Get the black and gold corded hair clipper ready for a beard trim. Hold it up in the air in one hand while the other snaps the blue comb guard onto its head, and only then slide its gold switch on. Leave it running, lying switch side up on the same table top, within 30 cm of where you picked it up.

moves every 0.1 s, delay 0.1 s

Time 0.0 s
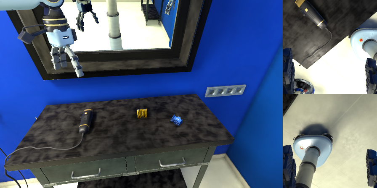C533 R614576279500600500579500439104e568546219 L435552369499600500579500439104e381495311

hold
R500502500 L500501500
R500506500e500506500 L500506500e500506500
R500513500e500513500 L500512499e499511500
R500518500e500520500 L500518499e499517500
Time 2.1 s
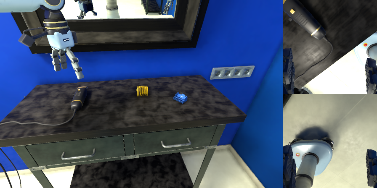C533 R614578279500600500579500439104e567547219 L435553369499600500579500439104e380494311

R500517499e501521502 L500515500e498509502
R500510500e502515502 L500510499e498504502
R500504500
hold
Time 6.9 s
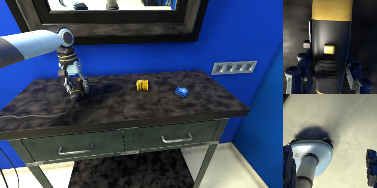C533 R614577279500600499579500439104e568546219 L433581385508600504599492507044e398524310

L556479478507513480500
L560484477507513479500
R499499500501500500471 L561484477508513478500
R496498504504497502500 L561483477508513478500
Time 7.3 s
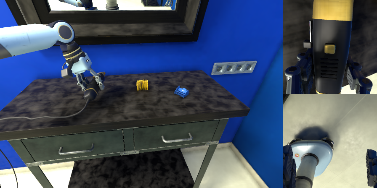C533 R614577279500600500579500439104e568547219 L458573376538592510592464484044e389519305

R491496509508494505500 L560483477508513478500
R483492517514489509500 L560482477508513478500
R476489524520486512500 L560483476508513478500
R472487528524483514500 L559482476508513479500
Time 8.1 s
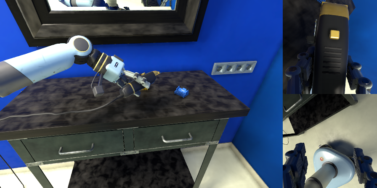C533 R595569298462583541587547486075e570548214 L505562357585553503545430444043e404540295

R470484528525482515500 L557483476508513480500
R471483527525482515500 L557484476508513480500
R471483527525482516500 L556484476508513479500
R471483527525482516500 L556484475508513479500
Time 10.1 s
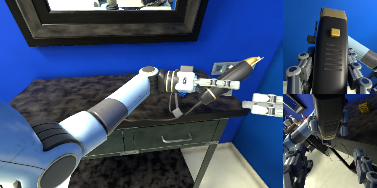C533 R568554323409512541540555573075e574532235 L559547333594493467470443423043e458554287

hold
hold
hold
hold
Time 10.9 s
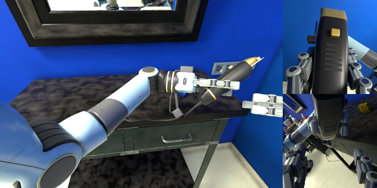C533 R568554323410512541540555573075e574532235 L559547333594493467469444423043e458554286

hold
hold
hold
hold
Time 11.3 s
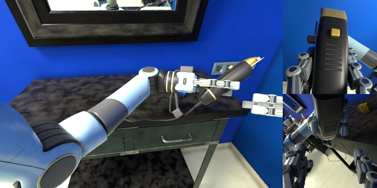C533 R568554323410512541540555573075e574532235 L559547333594493467469444423043e458554286

hold
hold
hold
hold
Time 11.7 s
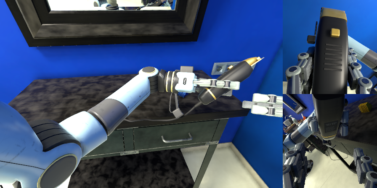C533 R568554323410512541540555573075e574532235 L559547333594493467469444423043e458554286

hold
hold
hold
hold
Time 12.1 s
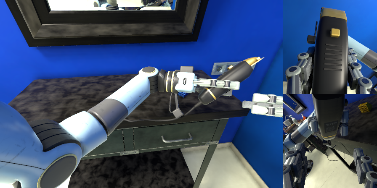C533 R568554323410512541540555573075e574532235 L559547333594493467469444423043e458554286

hold
hold
hold
hold
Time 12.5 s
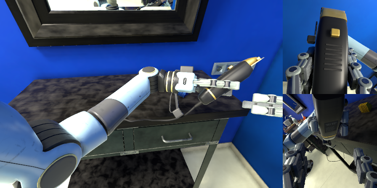C533 R568554323410512541540555573075e574532235 L559547333594493467469444423043e458554286

hold
hold
hold
hold
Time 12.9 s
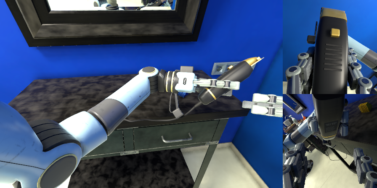C533 R568554323410512541540555573075e574532235 L559547333594493467469444423043e458554286

hold
hold
hold
hold
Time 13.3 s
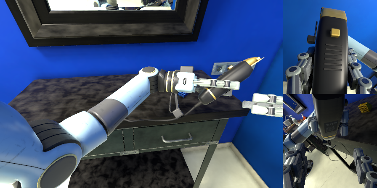C533 R568554323410512541540555573075e574532235 L559547333594493467469444423043e458554286

hold
hold
hold
hold
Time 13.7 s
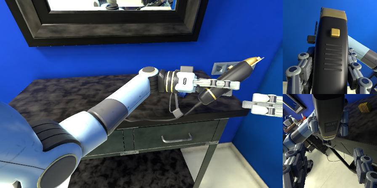C533 R568554323410512541540555573075e574532235 L559547333594493467469444423043e458554286

hold
hold
hold
hold
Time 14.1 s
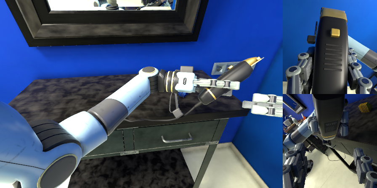C533 R568554323410512541540555573075e574532235 L559547333594493467469444423043e458554286

hold
hold
hold
hold
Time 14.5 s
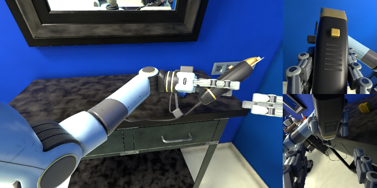C533 R568554323410512541540555573075e574532235 L559547333594493467469444423043e458554286

hold
hold
hold
hold
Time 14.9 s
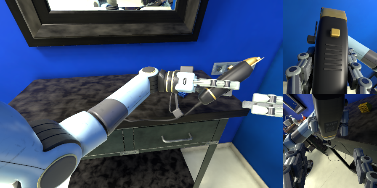C533 R568554323410512541540555573075e574532235 L559547333594493467469444423043e458554286

hold
hold
hold
hold
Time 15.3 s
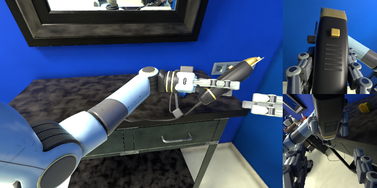C533 R568554323410512541540555573075e574532235 L559547333594493467469444423043e458554286

hold
hold
hold
hold
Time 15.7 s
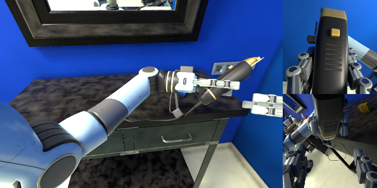C533 R568554323410512541540555573075e574532235 L559547333594493467469444423043e458554286

hold
hold
hold
hold
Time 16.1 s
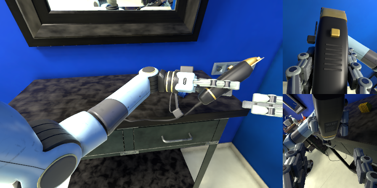C533 R568554323410512541540555573075e574532235 L559547333594493467469444423043e458554286

hold
hold
hold
hold
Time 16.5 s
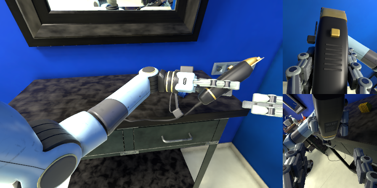C533 R568554323410512541540555573075e574532235 L559547333594493467469444423043e458554286

hold
hold
hold
hold
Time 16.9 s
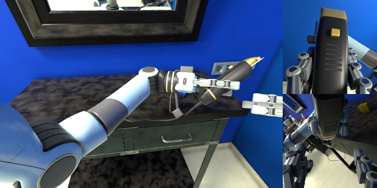C533 R568554323410512541540555573075e574532235 L559547333594493467469444423043e458554286

hold
hold
hold
hold
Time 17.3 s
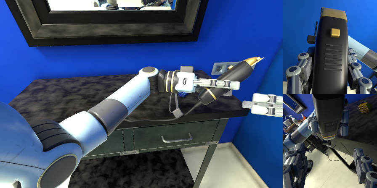C533 R568554323410512541540555573075e574532235 L559547333594493467469444423043e458554286

hold
R492502503501500504500
R482504507503500507500
R472505510504500510500
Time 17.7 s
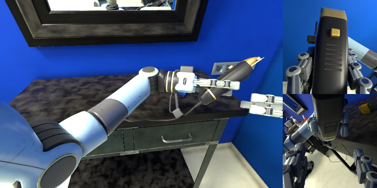C533 R565555324409507541537556574075e573531237 L559547333594493467469444423043e458554287

R467505512504500511500
R468503512503500508500
R472500512502500504500
R475499511
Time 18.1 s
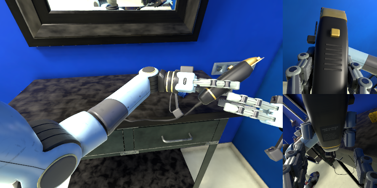C533 R554556329409495541531556577075e570529241 L559547333594493467469444423043e458554286

R476499510
R479498508
R484498506
R491499503
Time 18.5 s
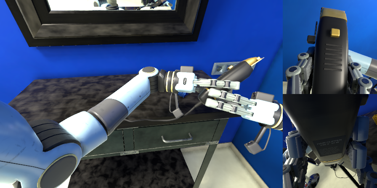C533 R544555333409494541531556577075e563530243 L559547333594493467469444423043e458554286

hold
hold
R500499499500500500460
R500499500500500500460
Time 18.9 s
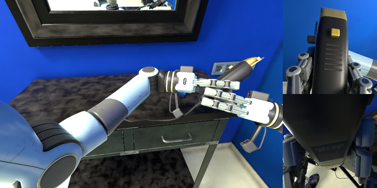C533 R543556333409494541531556577072e563530243 L559547333594493467469444423043e458554286

R500499500500500500460
R500499500500500500460
R500500499500500500460
R500500499500500500463
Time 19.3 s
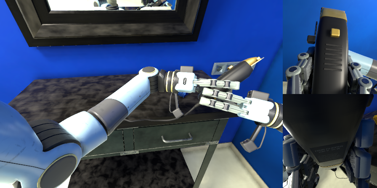C533 R543556333409494541531556577037e563530243 L559547333594493467469444423043e458554286

hold
hold
hold
hold
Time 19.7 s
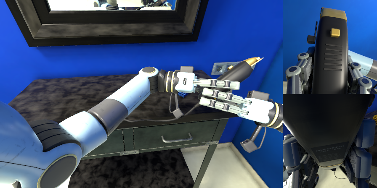C533 R543556333409494541531556577036e563530243 L559547333594493468470444423043e458554286

R500499498499499499500 L499498499501502501500
R501500497499498498500 L499498499502503503500
R503500496499497498500 L499498500503505506500
R505500496498496497500 L500497500504507508500
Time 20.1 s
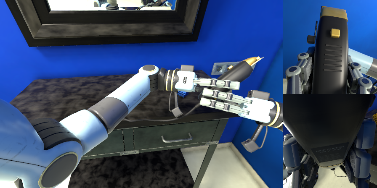C533 R544556333408497540532555577036e563530243 L559548333594499465470443423043e458553288

R506500494497496496500 L499497500505509510500
R506501493497495496500 L499497499505510510500
R506501492497495496500 L498497499505511510500
R507501493498495496500 L498496500505511510500
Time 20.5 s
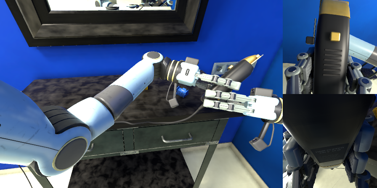C533 R546556332407505535532556577036e565527244 L559547333588515455471443423043e462549294

R507501492498495496500 L498496500505510510500
R507501492498495496500 L498496500505509510500
R506501492498496498500 L498496500504508508500
R505500494498497499500 L497496501504507505500
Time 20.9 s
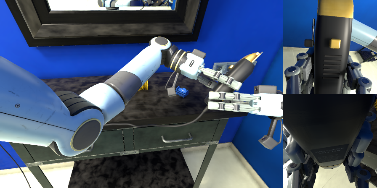C533 R547557330406512531532555577036e566526245 L559547332580530448471443423043e466546298

hold
hold
hold
hold
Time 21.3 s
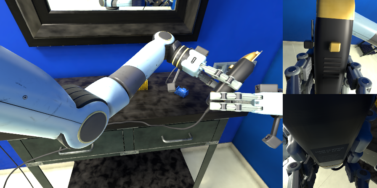C533 R548557330406515529532555577036e567524246 L559547332577534446471443423043e469544300

hold
hold
hold
hold
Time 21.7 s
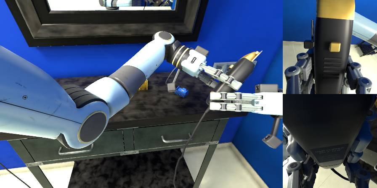C533 R548557330406515529532555577036e567524246 L559547332577534446471443423043e469544300

hold
hold
hold
hold
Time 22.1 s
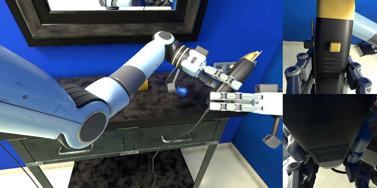C533 R548557330406515529532555577036e567524246 L559547332577534446471443423043e469544300

hold
hold
hold
hold
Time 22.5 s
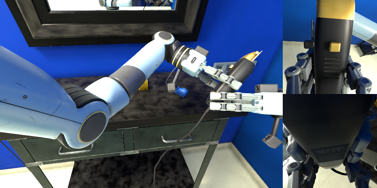C533 R548557330406515529532555577036e567524246 L559547332577534446471443423043e469544300

hold
hold
hold
R500499499500500500500
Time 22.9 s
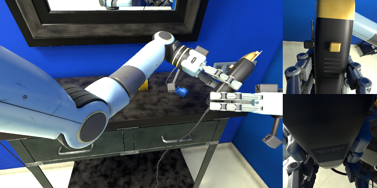C533 R548557330406515529532555577036e567524246 L559547332577534446471443423043e469544300

hold
hold
R500500498
R500499499500500500500
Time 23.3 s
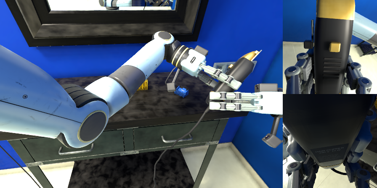C533 R548557330406516530533554577036e567525245 L559547333577533445470444423043e469544300

hold
L499497500500501500500
L499498500
R500500499
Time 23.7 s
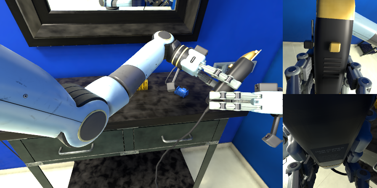C533 R548556331406516530534554577036e566525245 L559547333577533445469444423043e469543300

R499500499500500500500
R499499499
hold
hold
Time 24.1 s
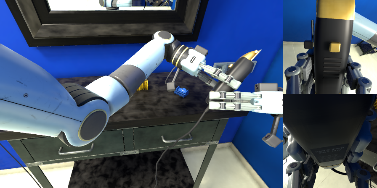C533 R548556331406516530534554577036e566526245 L558547333576533445469444423043e469543300

R500500499500500500524
hold
hold
hold
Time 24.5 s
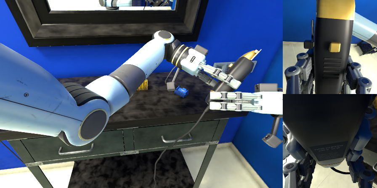C533 R548557331406516530534554577057e566526245 L558547333576533445469444423043e469543300

hold
R501499497500499501500 L500499499499499498500
R504499495499499503500 L500498499497499495500
R506499494499500503500 L500498499495498491500
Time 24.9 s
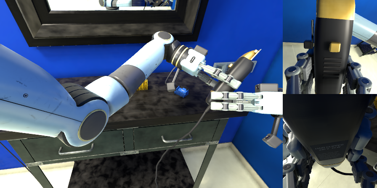C533 R549557330406515529532555577060e567525245 L559546333578530445468443424043e468544300

R506498496499502502500 L500497499493496487500
R506498497499503500500 L499498499491495483500
R507498498500504500500 L499498499490494481500
R507498499500504500500 L500499500490494480500
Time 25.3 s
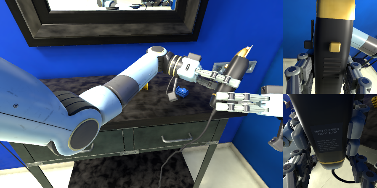C533 R551556329407514533535557575060e567528242 L559546333585505447459443429043e464547297

R507499498500504500500 L500499499490494481500
R505498498501503499500 L499499499491495484500
R503498498 L499500499493496487500
R502498500501501500500 L500499499496498492500
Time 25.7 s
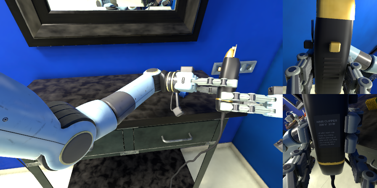C533 R554556328408514537538556574060e566532240 L558546333587478455451445433043e463549293

hold
hold
R499499499
hold
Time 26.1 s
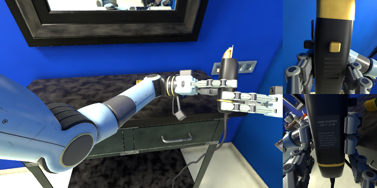C533 R554556328408514537538556574060e567532239 L559546333586476456450445433043e464549293

hold
hold
L499498499
R499499499
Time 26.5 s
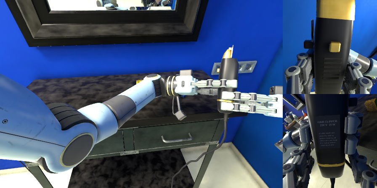C533 R554556328408514537538556574060e567532239 L559546333586476455450445433043e464549293

hold
L500498499500500499500
hold
hold
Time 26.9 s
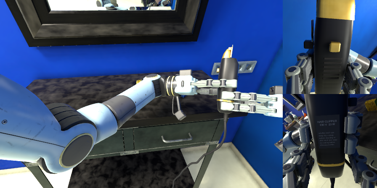C533 R554556328408514537538556574060e566532239 L558546333586475455450445433043e464549293

hold
hold
R500498501501502499500
R499497503502503498460
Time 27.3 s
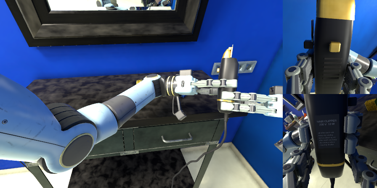C533 R554555328409514538539555573060e566533239 L558546333586475455450445433043e464549293

R499498503502502498460
R499498501501501499460
R500499500500500500460
R500499499500500500460
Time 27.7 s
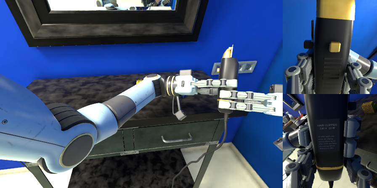C533 R554555329410515540542553574039e565534238 L558546333586475456450445433043e464549293

R500499499500500500490
R499500499500500500490
R499500499500500501490
hold
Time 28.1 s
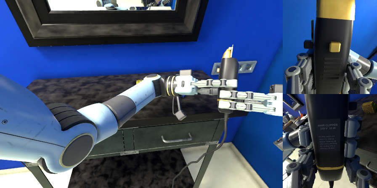C533 R554555329410515540542553574039e565534238 L558546333586475456450445433043e464549293

R500499500
hold
hold
hold
L499499499500500500524
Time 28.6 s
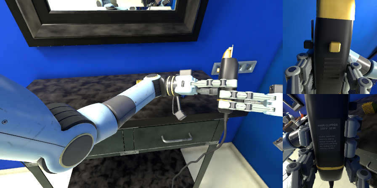C533 R554555329410515540541554574039e565533238 L558546333586475456450445433043e464549293

hold
hold
hold
L500500499
